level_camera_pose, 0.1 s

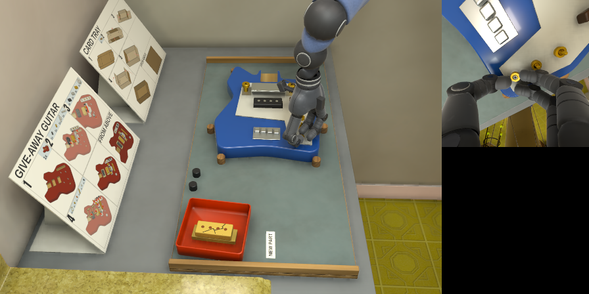R 185 851 969, 1 100 -1, 68 0 73, 8, tips 0 -18 159, 15 16 160, -15 9 160. Base. Camera 911, -3 67 74, 100 5 0
R546713492501600499568500573008t500500500i500500500m500500500 B500500500

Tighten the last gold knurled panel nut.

R546713492501600500573500569000t500506500i500495500m500498500
